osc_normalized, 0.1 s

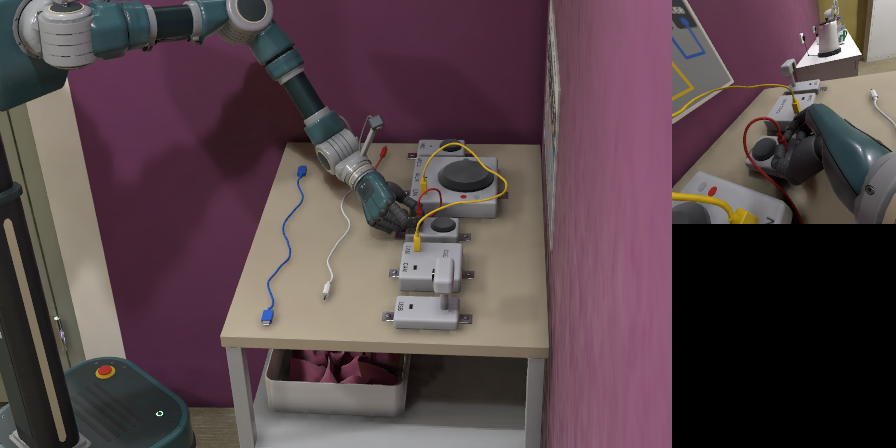R 449 -653 837, 46 -69 -56, -78 -61 11, 1, tips 22 35 107, 19 56 107, 7 45 63, -10 43 56, -22 42 51. Base. Camera -859 -1865 1981, 56 63 -54, 72 -70 -6

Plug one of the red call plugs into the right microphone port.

[0.000, 0.003, -0.017, -0.012, 0.012, -0.001, 1.00, 0.000, 0.000, 0.000, 0.000, 0.000, 0.000, 0.000, 0.000, 0.000, 0.001, 0.005, -0.008, 0.000, 0.000, 0.000, 0.000, 0.000, 0.000]
